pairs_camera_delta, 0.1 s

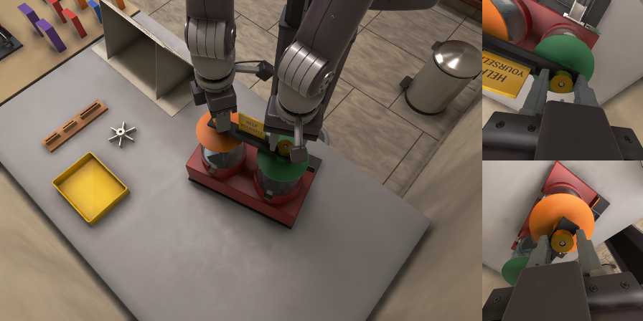R -44 -92 688, 0 43 90, -30 -86 41, 39. L 90 -32 659, 0 43 90, 98 20 -9, 39. Base. Camera 1667, 0 -43 -90

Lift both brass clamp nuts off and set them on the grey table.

R: position x=+0 y=+0 z=+0 rotation rx=+0.1 ry=+0.1 rz=+0.0 grip=-18 | L: position x=+0 y=+0 z=+0 rotation rx=+0.0 ry=+0.0 rz=-0.1 grip=-18 | base forward=+0 left=+0 turn_left=+0.0
